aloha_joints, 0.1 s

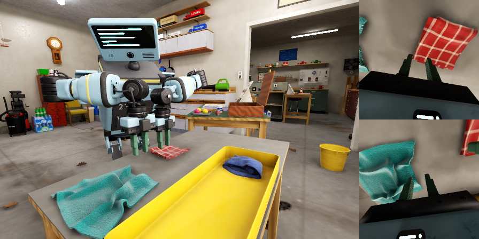R joints 122 26 -90 77 89 -89 -146, 612 -155 92, -1 0 -100, -28 96 0, 31. L joints 130 6 -106 83 97 -76 -84, 526 -17 62, 1 1 -100, -36 93 1, 35. Torso joints 294. Base. Camera 1165 -348 302, -83 54 -18, 55 84 -2
[2.272, 0.112, -1.857, 1.447, 1.698, -1.320, -1.474, 0.32, 2.137, 0.460, -1.575, 1.338, 1.552, -1.549, -2.551, 0.28, 0.294, 0.000, 0.000, 0.000]

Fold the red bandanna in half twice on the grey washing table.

[2.259, 0.101, -1.847, 1.406, 1.706, -1.329, -1.564, 0.32, 2.137, 0.460, -1.575, 1.339, 1.552, -1.549, -2.549, 0.28, 0.294, 0.000, 0.000, 0.000]
